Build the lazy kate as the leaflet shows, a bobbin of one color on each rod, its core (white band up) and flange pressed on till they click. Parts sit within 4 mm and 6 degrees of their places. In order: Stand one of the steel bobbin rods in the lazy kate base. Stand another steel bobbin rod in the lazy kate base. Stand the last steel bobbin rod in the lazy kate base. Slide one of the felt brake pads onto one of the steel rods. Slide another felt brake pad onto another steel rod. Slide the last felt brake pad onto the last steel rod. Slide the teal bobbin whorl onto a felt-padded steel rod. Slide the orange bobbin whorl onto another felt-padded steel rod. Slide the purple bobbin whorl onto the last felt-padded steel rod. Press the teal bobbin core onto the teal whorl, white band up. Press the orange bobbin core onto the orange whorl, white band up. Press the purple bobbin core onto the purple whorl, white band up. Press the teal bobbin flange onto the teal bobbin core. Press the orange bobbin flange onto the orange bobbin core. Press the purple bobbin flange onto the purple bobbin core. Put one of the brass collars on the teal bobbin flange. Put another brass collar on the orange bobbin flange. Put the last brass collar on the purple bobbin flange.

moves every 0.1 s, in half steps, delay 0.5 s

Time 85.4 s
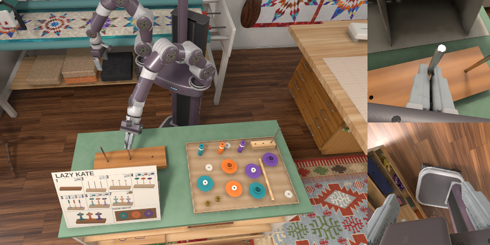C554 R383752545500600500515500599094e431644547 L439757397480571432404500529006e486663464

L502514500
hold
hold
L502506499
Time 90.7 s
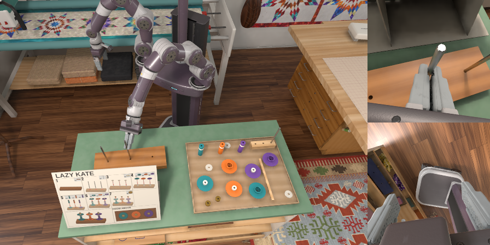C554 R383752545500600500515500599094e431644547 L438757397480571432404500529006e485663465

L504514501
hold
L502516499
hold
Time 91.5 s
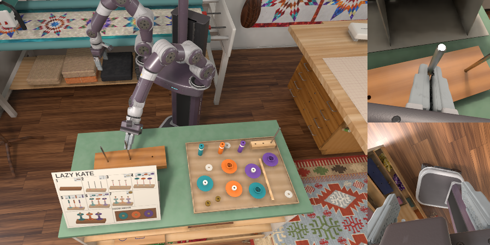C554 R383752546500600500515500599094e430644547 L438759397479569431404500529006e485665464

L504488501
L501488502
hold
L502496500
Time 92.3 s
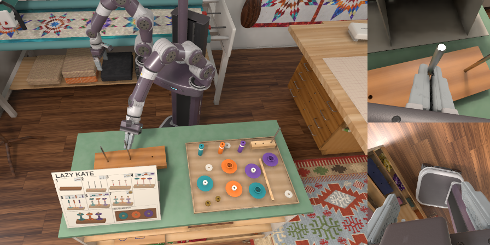C554 R383751545500600500515500599094e431644547 L438757397480571432404500529006e485663465

L504500493
hold
L502504500
L501506502
L503508503
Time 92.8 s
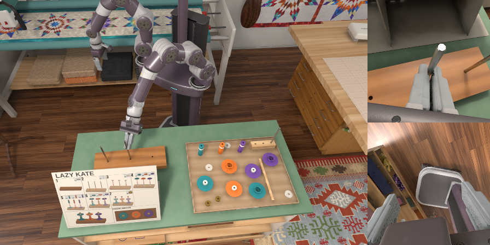C554 R383752545500600500515500599094e431644547 L438757396480571432404500529006e486664464

L504508501
L504510501
L504514501
L504516501
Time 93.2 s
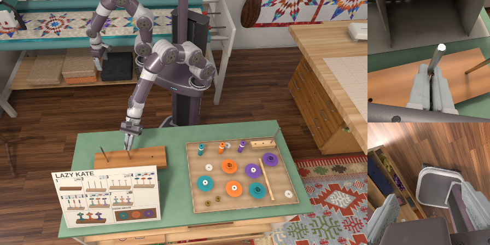C554 R383752545500600500515500599094e431644547 L438758396480571432404500529006e485665464

hold
hold
L502506499
L502498499
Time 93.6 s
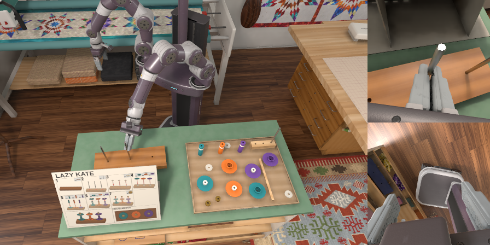C554 R383751546500600500515500599094e431644547 L438759396479569431404500529006e485665464

L504492499
L504488501
L503488503
hold
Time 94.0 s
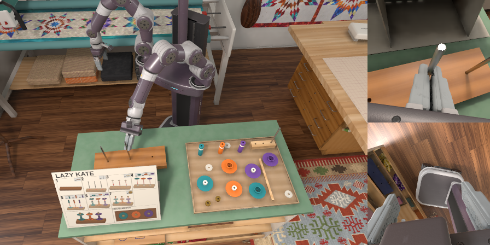C554 R383752545500600500515500599094e430644547 L438759396480570431404500529006e485665464

L502496500
hold
hold
L503500503
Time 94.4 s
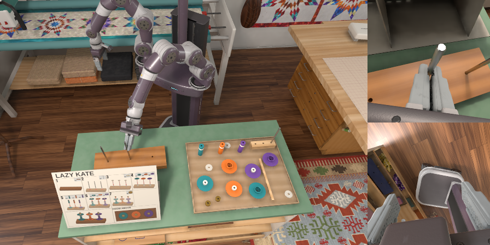C554 R383752545500600500515500599094e431644547 L439757396480571432404500529006e486664464

L505502505
L503504505
L503506503
L504506501
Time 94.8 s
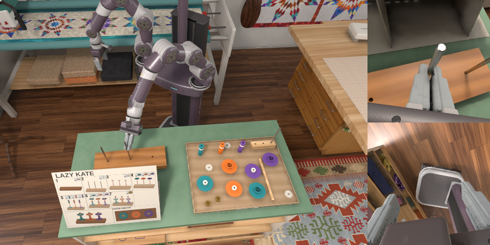C554 R383752545500600500515500599094e431644547 L439757396480571432404500529006e486664464

hold
L502500500
hold
hold
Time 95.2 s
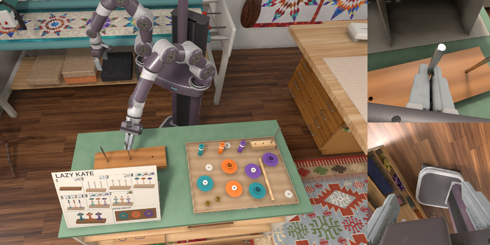C554 R383752545500600500515500599094e431644547 L439758396480571432404500529006e485664464

hold
L501502502
hold
L500500502
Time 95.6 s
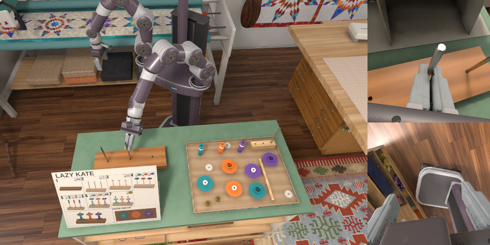C554 R383752545500600500515500599094e431644547 L439759396480571432404500529006e485665464

hold
L500502500
L500500500
hold
hold
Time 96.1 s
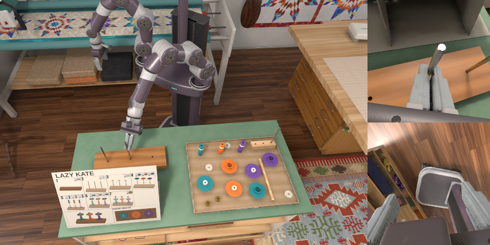C554 R383752545500600500515500599094e431644547 L439759397480570432404501529006e485665464

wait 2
L500500498
hold
L501500496
hold
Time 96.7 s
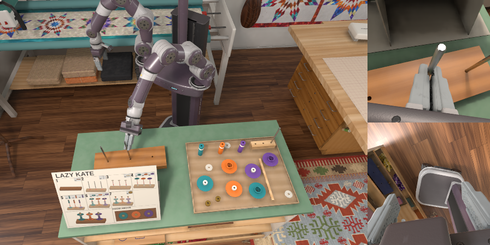C554 R383752545500600500515500599094e431644547 L438759397480570432404501529006e485665464

L503500497
hold
L502498499
hold
hold
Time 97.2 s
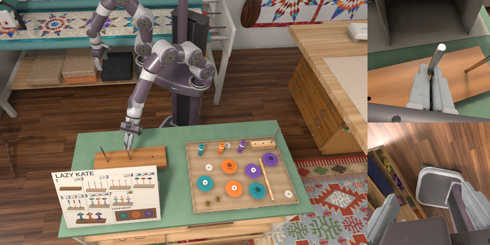C554 R383752545500600500515500599094e431644547 L438759396480571432404501529006e485665464

L502498500
L502502500
L501504502
L501506502
hold
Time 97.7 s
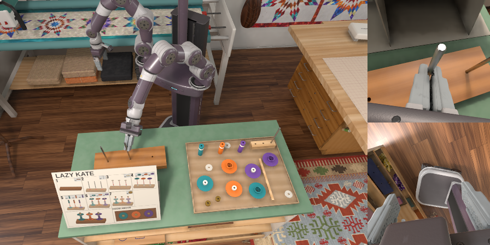C554 R383752545500600500515500599094e431644547 L438759396480571432404500529006e485665463

hold
hold
L504504501
L504512501
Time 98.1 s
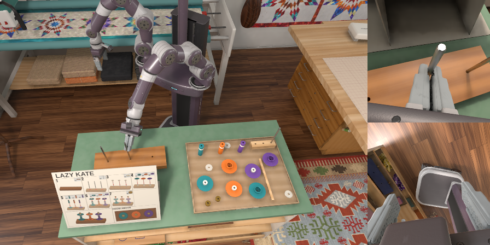C554 R383752545500600500515500599094e431644547 L438760396480571432404500529006e484666463

L504514501
L502512500
L502510500
L504508501
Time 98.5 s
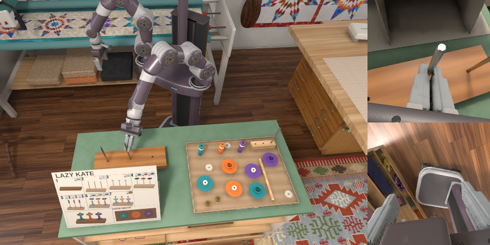C554 R383752545500600500515500599094e431644547 L438761396480571432404500529006e484666463

L504504501
hold
L502500500
hold
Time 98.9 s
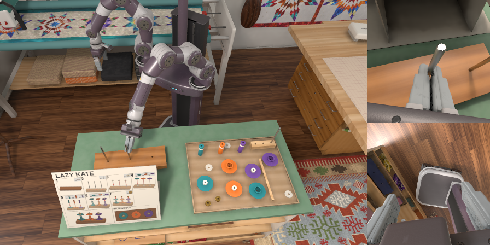C554 R383752545500600500515500599094e431644547 L438764396480571432404500529006e483668462

L502500500502500500525
hold
hold
hold
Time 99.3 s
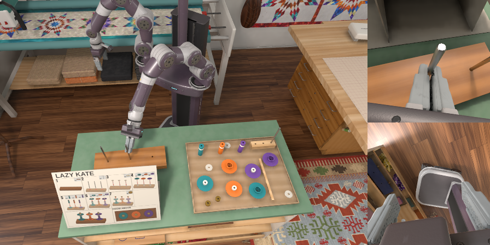C554 R383752545500600500515500599094e431644547 L438765396480570432404500529006e483669462

L502494500
L502476499
L503454497
L501432494
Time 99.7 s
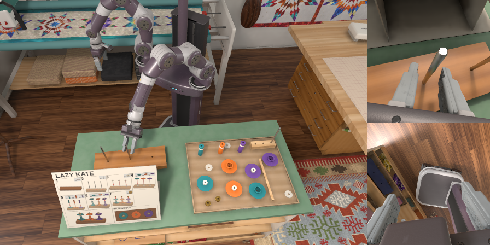C554 R383752545500600500515500599094e431644547 L438765396480571433404500529031e483669462

L501420494
L500420492
L500428492498500500500
L501444494
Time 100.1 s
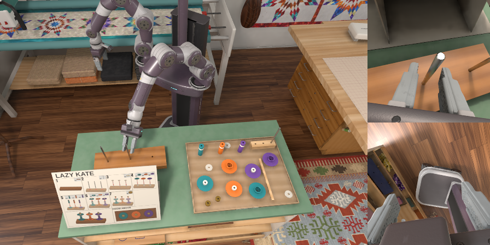C554 R383752545500600500515500599094e431644547 L438760396480571433404500529031e485666463

L503460497
L502478499
hold
hold
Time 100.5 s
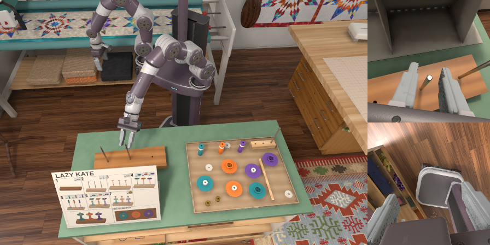C554 R383752545500600500515500599094e431644547 L438743394480571432404500529031e490657466

hold
L536504503500492500500
L571508506500484500500
L599508507500480502500
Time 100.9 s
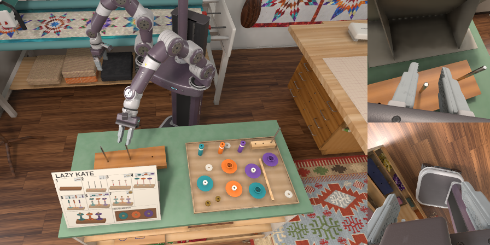C554 R383752545500600500515500599094e431644547 L438739394480571432404500529031e491655468

L611510510500476500500
L619514512502474500500
L621516512502472500497
L620514514500472498500
